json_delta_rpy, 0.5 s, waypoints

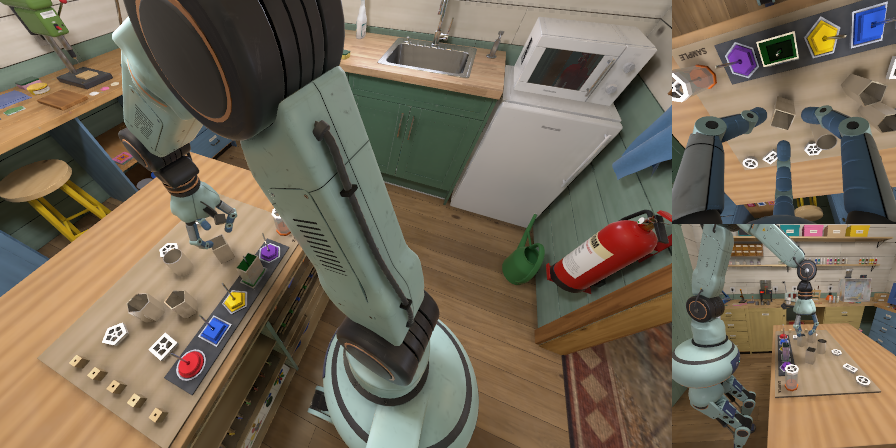R 420 -83 168, 0 -1 -100, 70 72 -1, 46, tips 0 -31 146, 27 16 147, -27 15 147. Base. Camera 2 141 669, 24 -57 -78, -92 -39 0

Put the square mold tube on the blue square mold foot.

{"arm": {"position": {"x": 43.7, "y": -11.7, "z": -60.6}, "rotation": {"roll": 0.6, "pitch": 0.1, "yaw": 11.5}, "thumb": {"thumb_x": 0.0, "thumb_y": -0.1, "thumb_z": 0.0}, "index": {"index_x": 0.4, "index_y": 0.1, "index_z": 0.1}, "middle": {"middle_x": 0.2, "middle_y": 0.0, "middle_z": 0.1}}, "base": {"forward": 0.0, "left": 0.2, "turn_left": 0.0}}
